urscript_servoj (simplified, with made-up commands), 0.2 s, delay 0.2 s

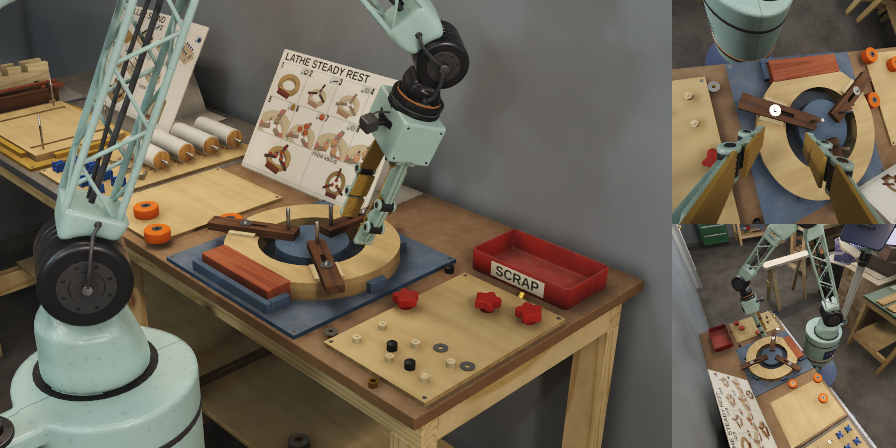R joints 113 18 122 18 59 -14, -77 -480 135, 36 16 -92, 88 -39 28, 66. Torso joints 10. Camera -1154 538 827, 67 -60 -43, -67 -74 -1
servoj([1.9740, 0.3099, 2.1246, 0.3166, 1.0341, -0.2371])
rq_move(159)
set_torso([0.010])

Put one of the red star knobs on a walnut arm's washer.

servoj([2.0203, 0.2880, 2.1168, 0.1755, 0.8881, -0.3972])
